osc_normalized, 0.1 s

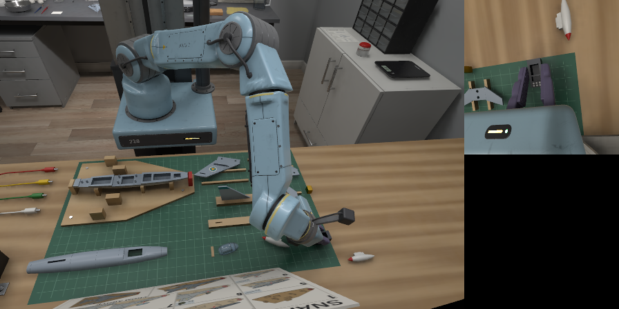R 585 417 27, -2 72 -69, 100 3 0, 20. Base. Camera 853 137 583, -70 14 -70, 14 99 6

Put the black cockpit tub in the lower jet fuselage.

[-0.001, 0.001, 0.017, 0.000, 0.000, 0.000, 1.00, 0.000, 0.000, 0.000]
